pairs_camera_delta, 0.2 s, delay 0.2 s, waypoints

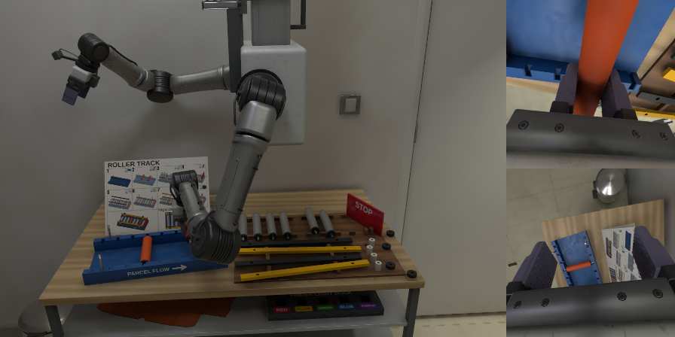R -583 -237 1349, -48 82 31, -3 -37 93, 94. L -210 203 1365, 3 92 38, 98 -9 15, 30. Base. Camera 810, -3 -93 -37

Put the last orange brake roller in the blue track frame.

R: position x=+0 y=+0 z=+0 | L: position x=+0 y=+19 z=+13 grip=-6 | base forward=+0 left=+0 turn_left=+0.0
